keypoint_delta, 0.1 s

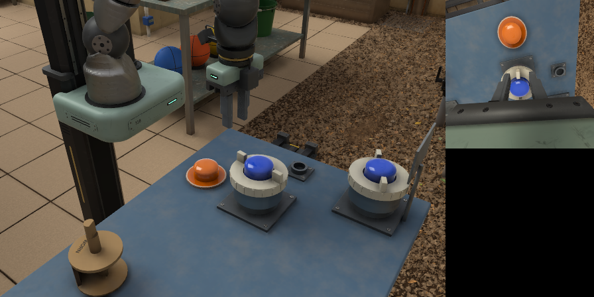R 22 426 734, 0 100 0, 70 0 72, 34. Camera 606, 0 56 83, 100 1 0

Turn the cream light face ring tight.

R482474517481501464519501537
